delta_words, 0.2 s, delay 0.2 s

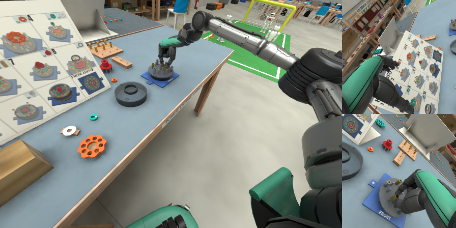R 7 283 539, -7 100 4, -86 -8 51, 0, tips 15 36 124, 16 58 126, 7 45 63, -10 43 56, -22 41 51. L -410 54 177, -2 98 18, 9 18 -98, 96, tips 15 12 123, 21 -106 124, 4 -106 125, -13 -107 122, -28 -104 102. Base. Head -26 35. Camera 1168, 9 75 65, 99 -12 0

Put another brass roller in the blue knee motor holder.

R right 1 down 4 tipleft 1 close 1t501508498i501491497m500500500r500500500l500500500 L right 0t500500500m500500500
